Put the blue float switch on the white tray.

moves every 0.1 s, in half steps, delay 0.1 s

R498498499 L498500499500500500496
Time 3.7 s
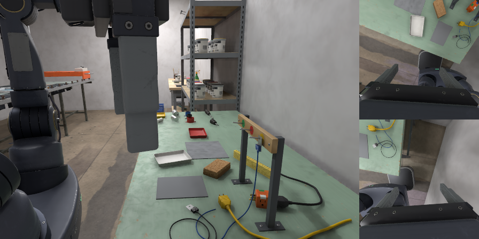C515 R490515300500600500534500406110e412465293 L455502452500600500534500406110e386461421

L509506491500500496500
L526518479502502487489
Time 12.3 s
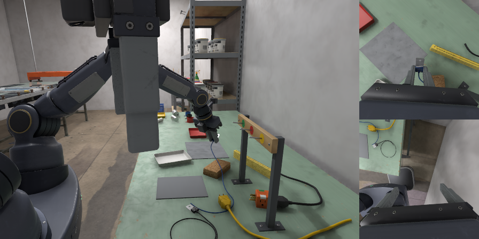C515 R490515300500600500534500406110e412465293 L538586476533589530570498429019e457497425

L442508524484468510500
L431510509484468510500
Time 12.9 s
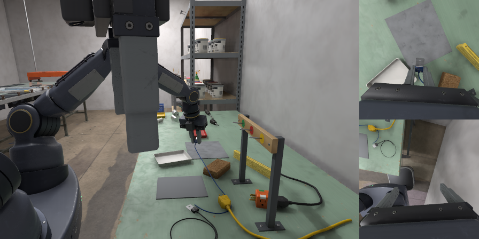C515 R490515300500600500534500406110e412465293 L517590479514597521590496457019e454494428

L414512486480468510500
L418512486480468508500
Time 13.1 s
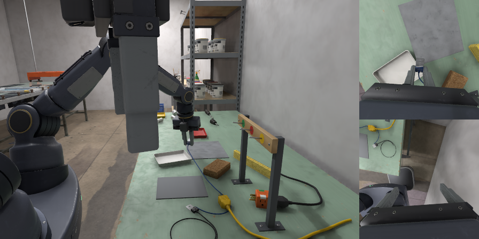C515 R490515300500600500534500406110e412465293 L509591478509598516595497468019e452492428

L423512485482470509500
L441508490486476507500
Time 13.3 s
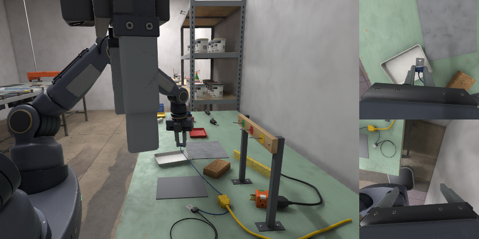C515 R490515300500600500534500406110e412465293 L501592476504599510598498480019e449489430

L457506493491484505500
L477502498495492502500
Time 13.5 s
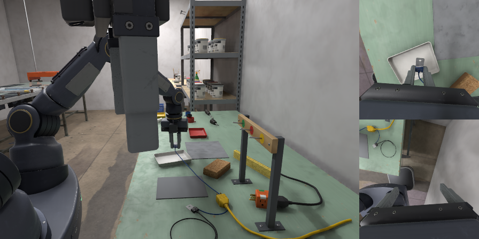C515 R490515300500600500534500406110e412465293 L495593476502600505599499487019e448488431

hold
hold
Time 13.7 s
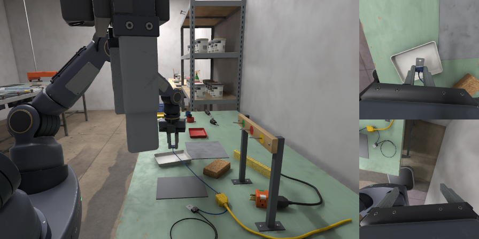C515 R490515300500600500534500406110e412465293 L493594475501600504599500489019e447487431

hold
L498498499
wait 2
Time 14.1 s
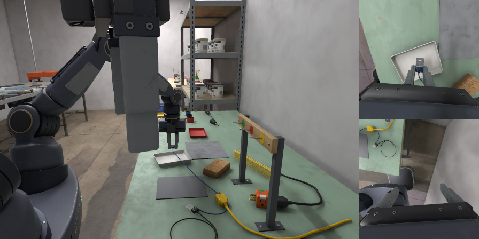C515 R490515300500600500534500406110e412465293 L493594475501600504599500489019e447487431

L498498499
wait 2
L498500499
L498502499
L496518500
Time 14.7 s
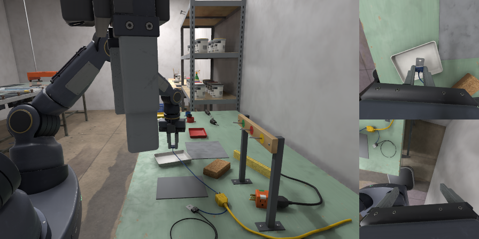C515 R490515300500600500534500406110e412465293 L493593475501600504599500489019e447487431

L493538501
L493550501499498502500
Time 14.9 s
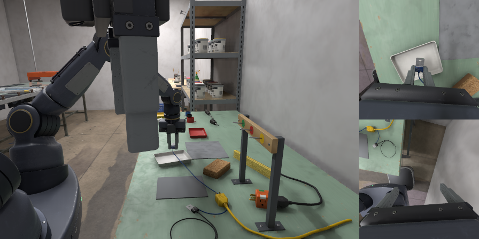C515 R490515300500600500534500406110e412465293 L493595475501600504599500489019e447487431

L493546501
L496536500
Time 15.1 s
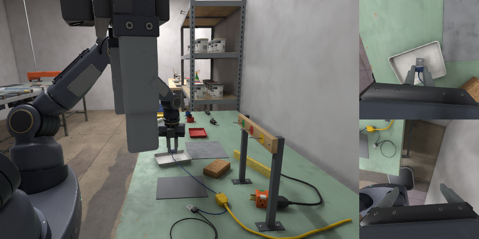C515 R490515300500600500534500406110e412465293 L493600475500600504599500490019e450490433

L496526500
hold
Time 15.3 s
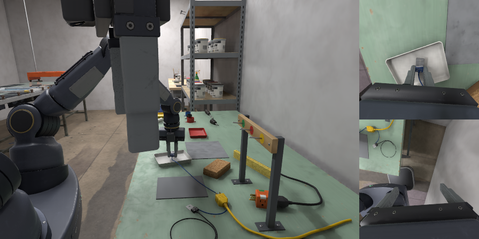C515 R490515300500600500534500406110e412465293 L492604475500600504600501490019e451492433

L500504500
hold
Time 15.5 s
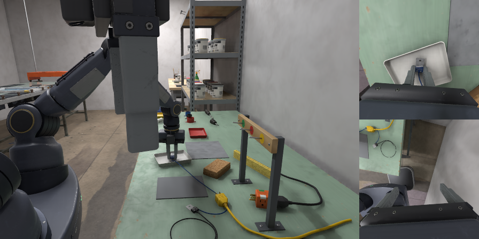C515 R490515300500600500534500406110e412465293 L492606475500600504600501490019e452493434

hold
L497498501500500500519
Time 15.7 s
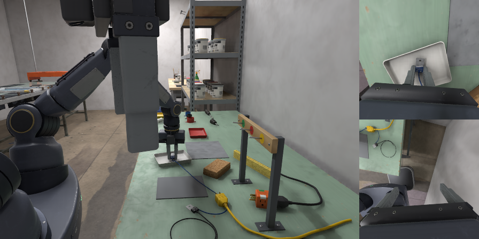C515 R490515300500600500534500406110e412465293 L492606475500600504600501490019e452493434

hold
hold
hold
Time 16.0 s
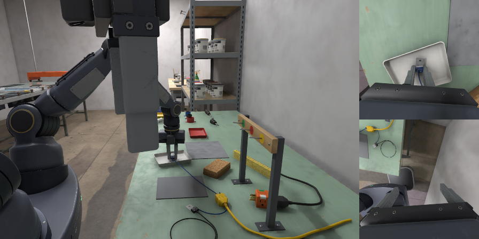C515 R490515300500600500534500406110e412465293 L492606475500600504600501490019e452493434

hold
hold
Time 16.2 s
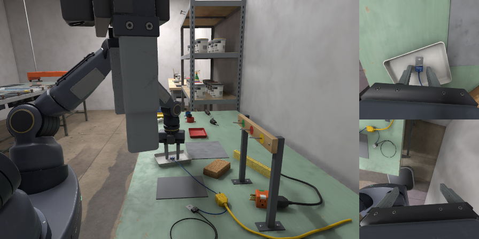C515 R490515300500600500534500406110e412465293 L492606475500600504600501490038e452493434

L498496499
L498478499
L498454499500500500515
